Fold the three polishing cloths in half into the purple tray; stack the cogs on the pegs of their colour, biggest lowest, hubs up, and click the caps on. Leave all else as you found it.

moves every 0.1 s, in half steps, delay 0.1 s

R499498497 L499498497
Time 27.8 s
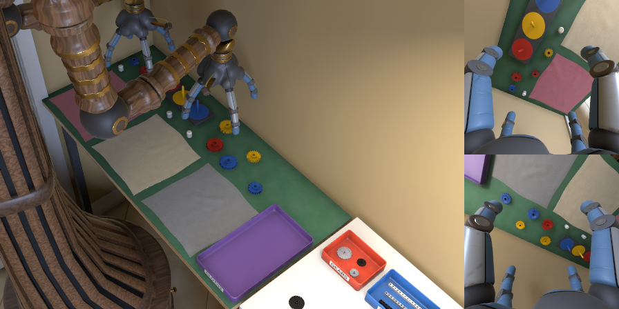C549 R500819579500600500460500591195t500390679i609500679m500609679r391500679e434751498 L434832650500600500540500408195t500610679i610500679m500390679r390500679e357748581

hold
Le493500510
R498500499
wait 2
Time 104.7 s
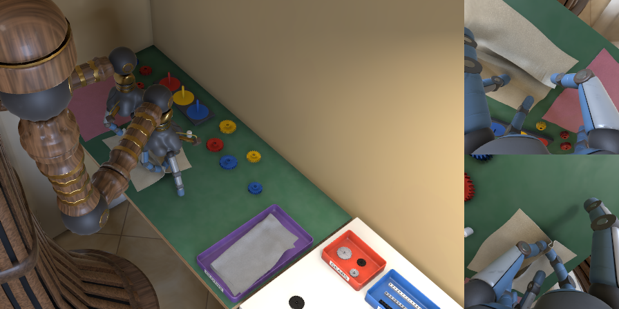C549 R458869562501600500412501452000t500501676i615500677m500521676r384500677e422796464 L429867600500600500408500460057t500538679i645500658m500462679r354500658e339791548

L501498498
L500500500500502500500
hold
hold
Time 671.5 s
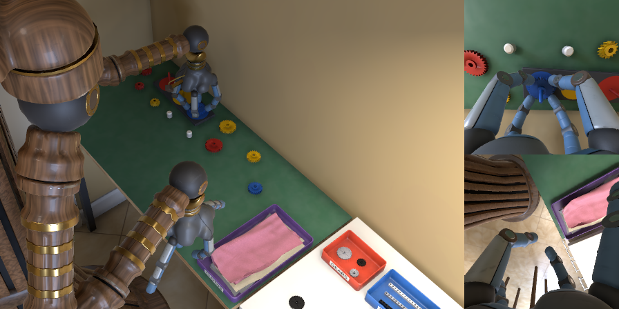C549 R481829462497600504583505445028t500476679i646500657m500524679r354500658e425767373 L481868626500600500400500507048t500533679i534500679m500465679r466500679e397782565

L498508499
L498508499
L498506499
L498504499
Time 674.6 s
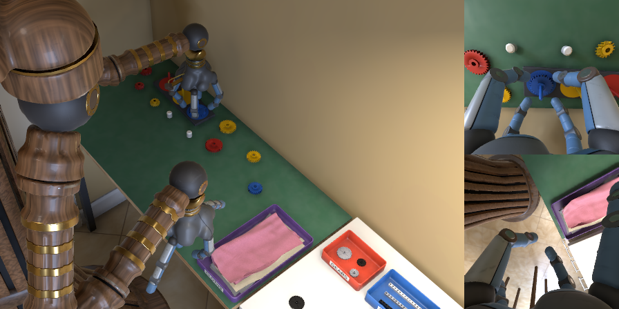C549 R481829462497600504583505445028t500476679i646500657m500524679r354500658e425767373 L481864626501600500400501507069t500544678i545500679m500455679r455500678e397782565

L505454485
L510472469
L516492457
L519504447499502502500
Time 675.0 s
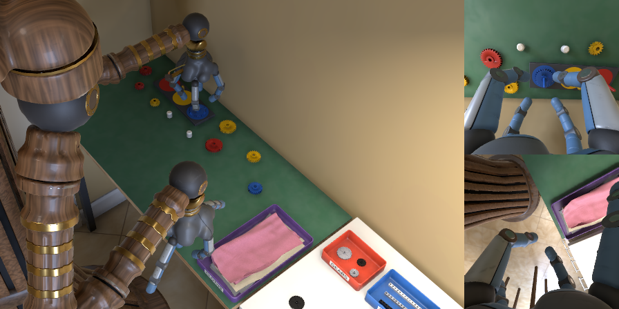C549 R481829462497600504583505445028t500476679i646500657m500524679r354500658e425767373 L482854623501600500400501507069t500544678i545500679m500455679r455500678e397783562

L521506443
L521508443
L521508443
L519508442
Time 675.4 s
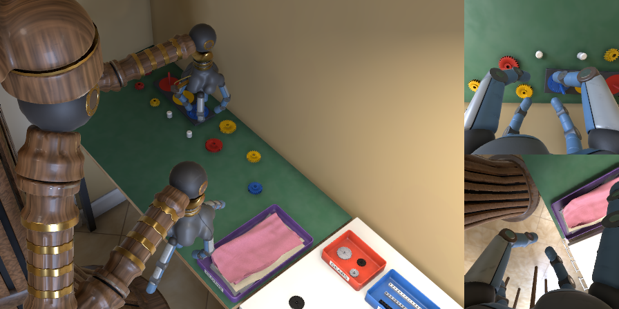C549 R481829462497600504583505445028t500476679i646500657m500524679r354500658e425767373 L487855612500600500400500508069t500544678i545500679m500455679r455500678e397783558

L520510441
L521510443
L520510445
L515518454
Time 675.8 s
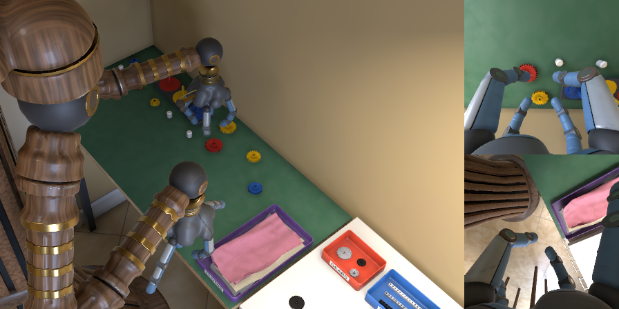C549 R481829462497600504583505445028t500476679i646500657m500524679r354500658e425767373 L492858598500600500400500508069t500544678i545500679m500455679r455500678e397784555

L513528464500502500500
L506536478
L502542492
L498536499
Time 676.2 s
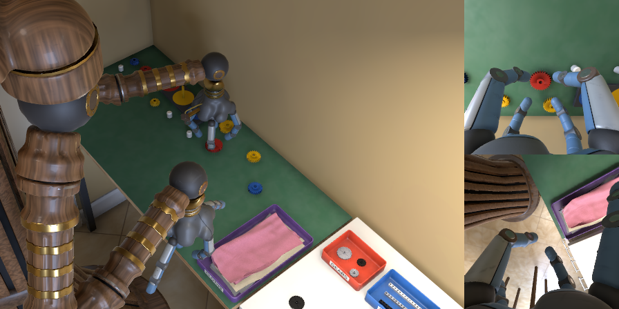C549 R481829462497600504583505445028t500476679i646500657m500524679r354500658e425767373 L495863590499600500400499509069t500544678i545500679m500455679r455500678e398783554

L497524501
L497516501
L497512501
L498508499
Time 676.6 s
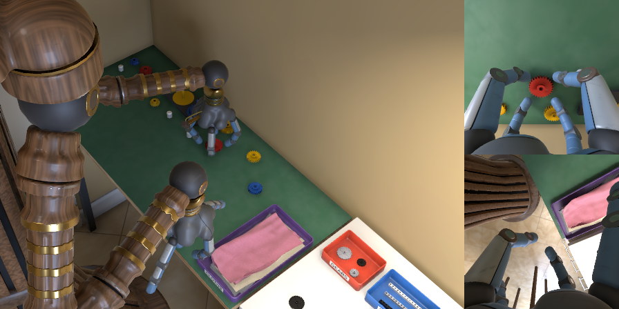C549 R481829462497600504583505445028t500476679i646500657m500524679r354500658e425767373 L495871590499600500400499509069t500544678i545500679m500455679r455500678e399783555

L500508500
L497506501
L497502501
L498502499
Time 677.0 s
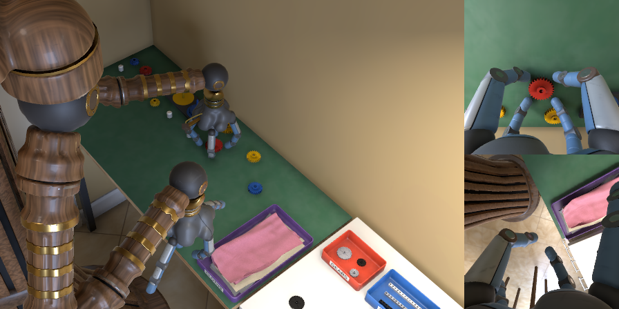C549 R481829462497600504583505445028t500476679i646500657m500524679r354500658e425767373 L495873590500600500400500509069t500544678i545500679m500455679r455500678e399783555

hold
hold
Lm500499500
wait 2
Lt500496500i495500500m500504500r504500500
hold
L497498501t500496500r504500500
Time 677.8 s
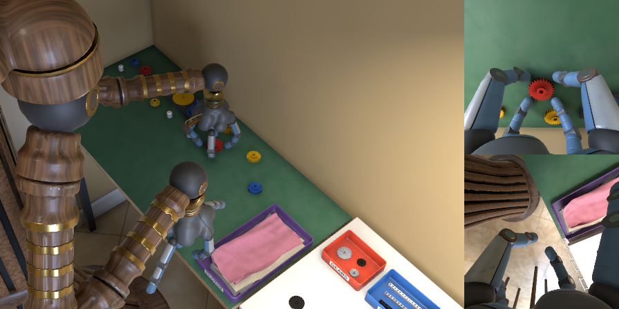C549 R481829462497600504583505445028t500476679i646500657m500524679r354500658e425767373 L495873589500600500400500509068t500543678i544500679m500456679r456500678e399783555

Lt500496500i495500500m500505500r504500500
Lt500496500i495500500m500504500r504500500
Lt500496500i495500500m500504500r504500500
Lt500496500i495500500m500505500r504500500
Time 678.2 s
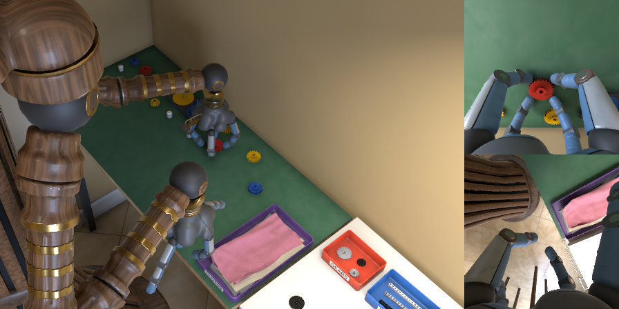C549 R481829462497600504583505445028t500476679i646500657m500524679r354500658e425767373 L495873590500600500400500509057t500538678i538500679m500461679r461500678e399783555

Lt500496500i495500500m500505500r504500500
Lt500496500i500501500m501500500r499500500
Lt500497498i494500497m500506497r506500497
Lt500493496i487500494m500513494r513500495
Lt500489494i481500491m500519491r518500492
Lt500489495i482500492m500518492
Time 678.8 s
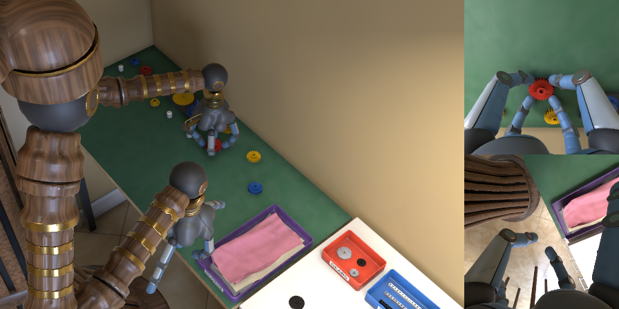C549 R481829462497600504583505445028t500476679i646500657m500524679r354500658e425767373 L495873590500600500400500509051t500534678i534500679m500463679r464500678e399783555

Lt500490496m501517493
Li483500493
hold
hold
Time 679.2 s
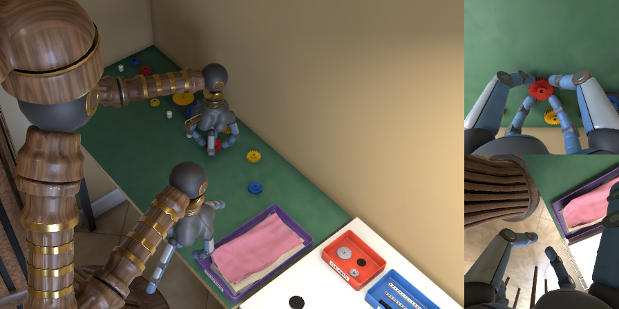C549 R481829462497600504583505445028t500476679i646500657m500524679r354500658e425767373 L495873590500600500400500509049t500534678i533500678m500465678r465501678e399783555

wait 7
L497484501
L496468505501498498500
L489458513
L482452520
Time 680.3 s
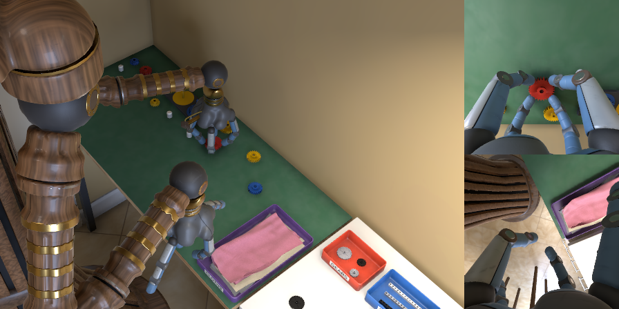C549 R481829462497600504583505445028t500476679i646500657m500524679r354500658e425767373 L495869590500600500400500508049t500534678i533500678m500465678r465501678e398784554

L475452528
L471458537
L467464542m501516494r516498494
L465466545
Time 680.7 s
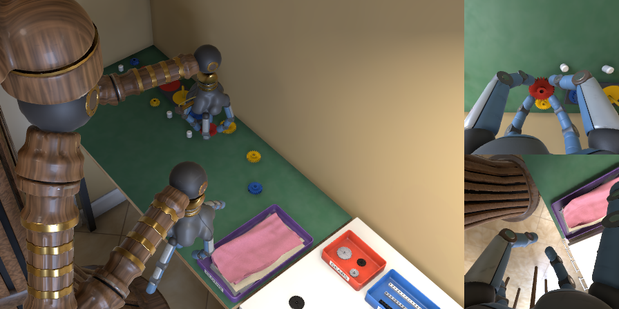C549 R481829462497600504583505445028t500476679i646500657m500524679r354500658e425767373 L490859596501600500400501508049t500534678i533500678m500465678r465501678e396784551

L464474547
L461482548
L461488550
L462492553
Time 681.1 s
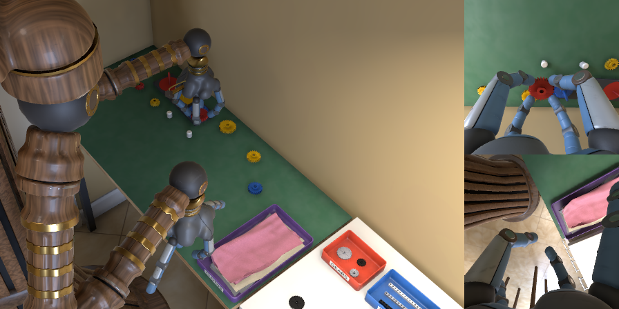C549 R481829462497600504583505445028t500476679i646500657m500524679r354500658e425767373 L483853607501600500400501508049t500533678i533500678m500465678r465500678e394784550

L461496554
L459496553
L459494553
L461494554
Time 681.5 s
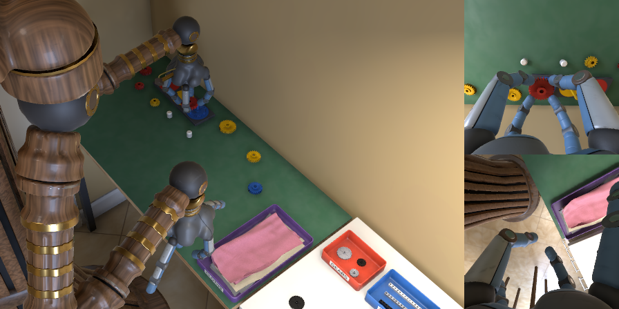C549 R481829462497600504583505445028t500476679i646500657m500524679r354500658e425767373 L474852619501600500400501508049t500533678i533500678m500465678r465500678e394784552

L461496554
L462496553
L462496553
L463496553
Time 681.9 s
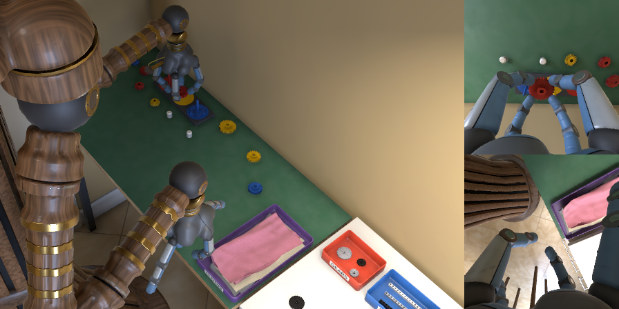C549 R481829462497600504583505445028t500476679i646500657m500524679r354500658e425767373 L466852631501600500400501508049t500533678i533500678m500465678r465500678e394784555

L468498558e495494538
L474500559
L476502564
L484504561
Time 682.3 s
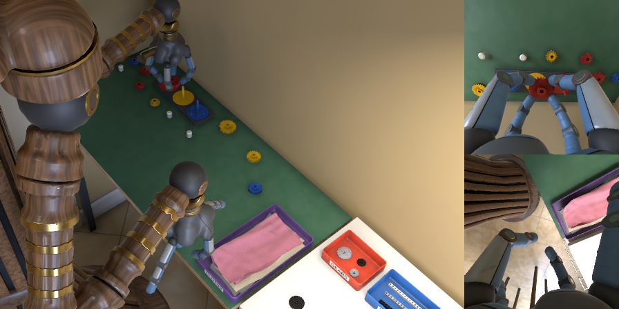C549 R481829462497600504583505445028t500476679i646500657m500524679r354500658e425767373 L459852644500600500400500508049t500533678i533500678m500465678r465500678e393783563

L487504556
L487502549
L491502538
L493500523
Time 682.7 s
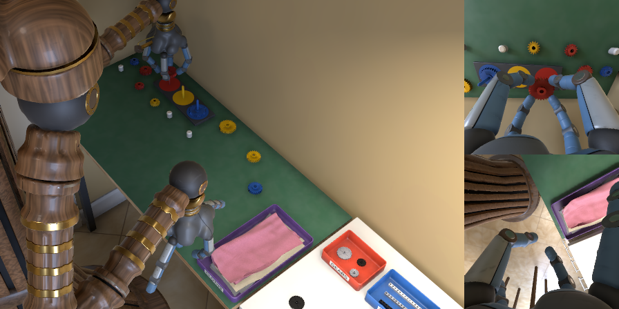C549 R481829462497600504583505445028t500476679i646500657m500524679r354500658e425767373 L456853655500600500400500508049t500533678i533500678m500465678r465500678e393780573

L497502512
Li483498493m500516493r516499493
L499502497
L499500497
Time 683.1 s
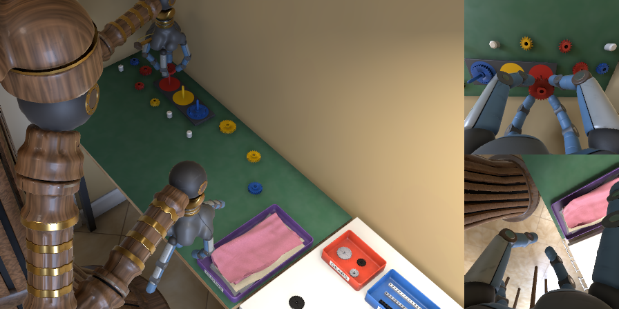C549 R481829462497600504583505445028t500476679i646500657m500524679r354500658e425767373 L455854660500600500400500508049t500533678i533500678m500465678r465500678e394779576

hold
hold
L499498497
L500498496
L500500496
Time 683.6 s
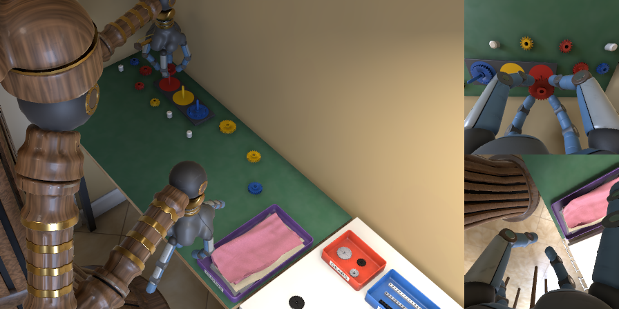C549 R481829462497600504583505445028t500476679i646500657m500524679r354500658e425767373 L455854660500600500400500508049t500533678i533499678m499465678r465500678e394780576

hold
L499502497
L499506497
L498510499
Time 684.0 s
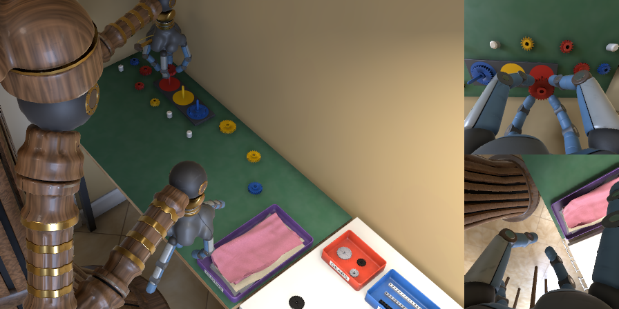C549 R481829462497600504583505445028t500476679i646500657m500524679r354500658e425767373 L455855660500600500400500508049t500533678i533499678m499465678r465500678e394780575

L498510499i483500493r517498493
L498508499
L498508499
L499508497
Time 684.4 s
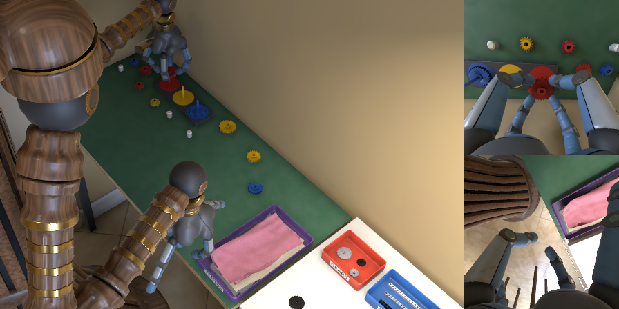C549 R481829462497600504583505445028t500476679i646500657m500524679r354500658e425767373 L455857660500600500400500508049t500533678i533500678m499465678r465500678e394780576

L499508497
L498510499
L498510499
L499508497
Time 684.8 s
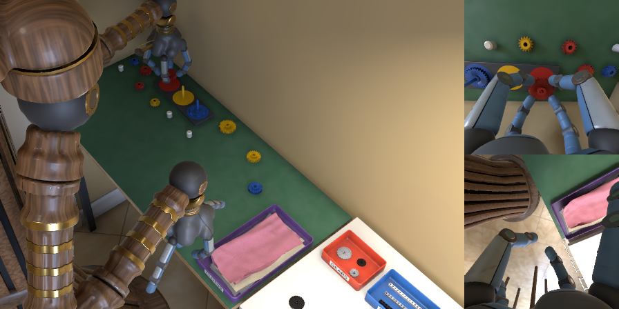C549 R481829462497600504583505445028t500476679i646500657m500524679r354500658e425767373 L455860660500600500400500508049t500533678i533500678m499465678r465500678e394780576

L499508497
L498508499
L498508499
L498508499m502516493
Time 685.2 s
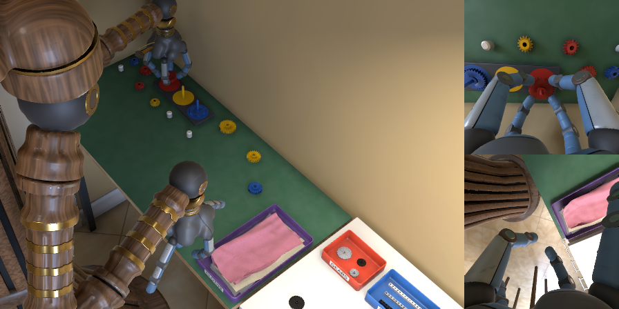C549 R481829462497600504583505445028t500476679i646500657m500524679r354500658e425767373 L455862660500600500400500508049t500533678i533500678m499465678r465500678e394779576

L498508499
L499508497
L499510497
L499510497
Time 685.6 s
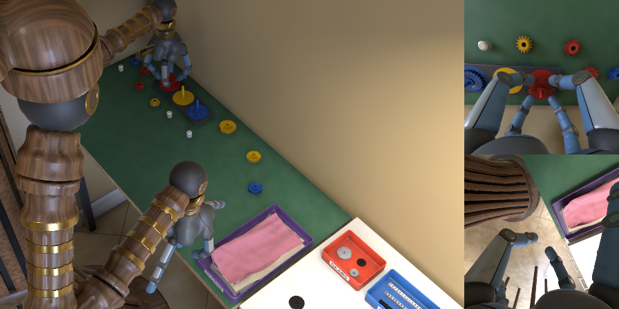C549 R481829462497600504583505445028t500476679i646500657m500524679r354500658e425767373 L455865660500600500400500508049t500533678i533500679m500465678r465500678e394779576

L498508499
L498508499
L499508497
L499508497
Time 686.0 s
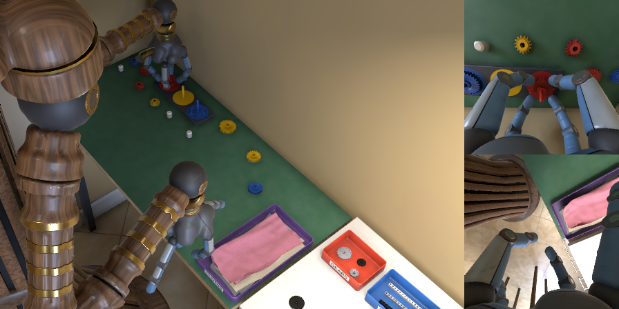C549 R481829462497600504583505445028t500476679i646500657m500524679r354500658e425767373 L455867660500600500400500508049t500533678i533500679m500465678r465500678e394779577

L499508497
L499510497
L498510499
L498506499
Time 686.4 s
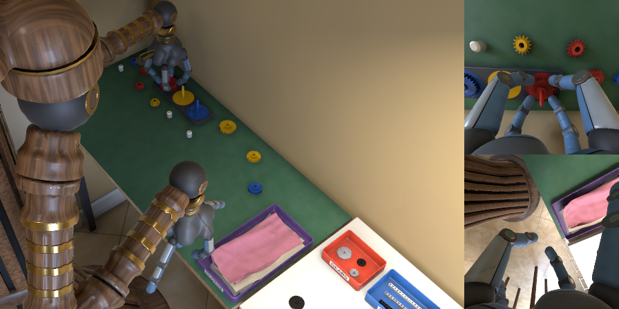C549 R481829462497600504583505445028t500476679i646500657m500524679r354500658e425767373 L455870660500600500400500508049t500533678i533500679m500465678r465500678e395779577

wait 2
Lt500495498i491499497m500508497r509500497
L499498497t500499500i499500500m500501500r501500500
Lt500501500i501500500m500499500r499500500
L498498499t500502500i502500500m500499500r499500500
L498486499t500502499i502500499m500498499r498500499
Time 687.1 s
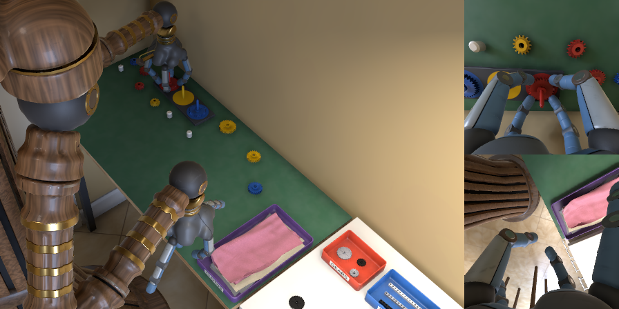C549 R481829462497600504583505445028t500476679i646500657m500524679r354500658e425767373 L455870660500600500400500508052t500534678i535500679m500463679r463500679e395779577

L498470499t500503500i503500500m500498500r498500500
L498452499t500506500i507500500m500495500r495500500
L496444498t500502500i503500500m500499500r499500500
L493446501t500501501
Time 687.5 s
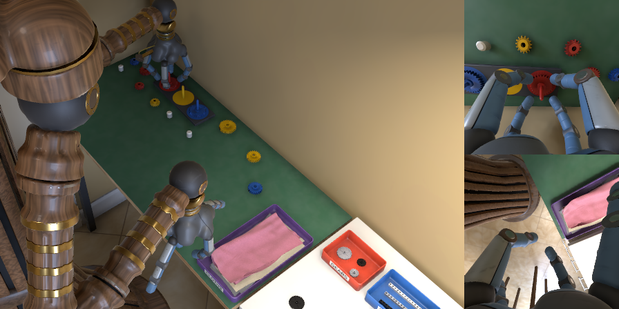C549 R481829462497600504583505445028t500476679i646500657m500524679r354500658e425767373 L455864660501600501400501508058t500538678i538500679m500461679r461500678e394780576

L489454508m500501500r501500500
L478472518
L466492528e490496522
L459504534
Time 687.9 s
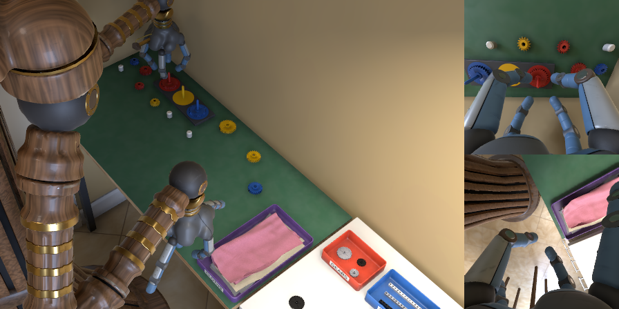C549 R481829462497600504583505445028t500476679i646500657m500524679r354500658e425767373 L453854662500600501400500508059t500539679i540500679m500460679r461500678e393780576

L453508537
L453510537
L455510538500500500500
L456510537
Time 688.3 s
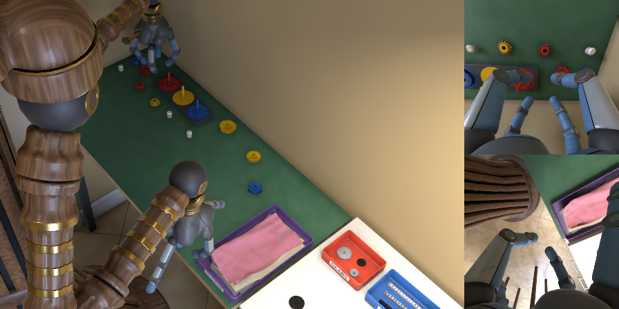C549 R481829462497600504583505445028t500476679i646500657m500524679r354500658e425767373 L443856670500600500400500508059t500539679i540500679m500460679r461500678e391778580

L457512535
L465520527500500500500
L473530520
L484538510
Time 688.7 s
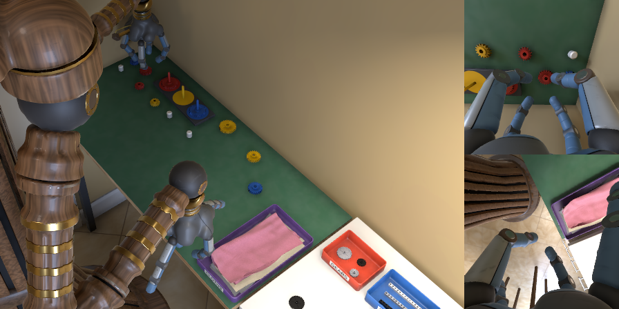C549 R481829462497600504583505445028t500476679i646500657m500524679r354500658e425767373 L434860678501600499400501508059t500539679i540500679m500460679r461500678e389777585

L495538502
L499532497
L499522497
L499514497
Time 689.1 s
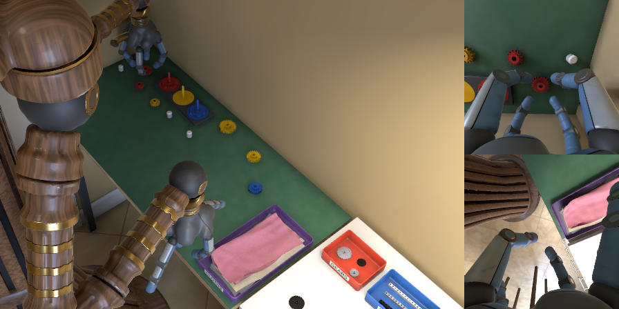C549 R481829462497600504583505445028t500476679i646500657m500524679r354500658e425767373 L432869680500600499400500508059t500539679i540500679m500460679r461500678e390776588

L499512497
L499508497
L498506499
L498504499
